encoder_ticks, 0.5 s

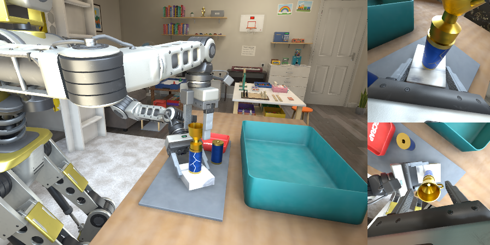R joints 88 26 -81 79 -94 98 25, 514 -117 165, 0 0 -100, 47 -89 0, 80. L joints 39 10 -51 77 -116 48 -35, 510 -105 29, 26 -79 -56, -95 -32 1, 80. Torso joints 353. Base. Camera 434 -677 384, 7 94 -33, 100 -7 2
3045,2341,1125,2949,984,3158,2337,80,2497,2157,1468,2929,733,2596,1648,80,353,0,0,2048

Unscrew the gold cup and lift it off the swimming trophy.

3035,2340,1142,2949,975,3166,3040,80,2496,2158,1467,2931,730,2593,1646,70,353,0,0,2048
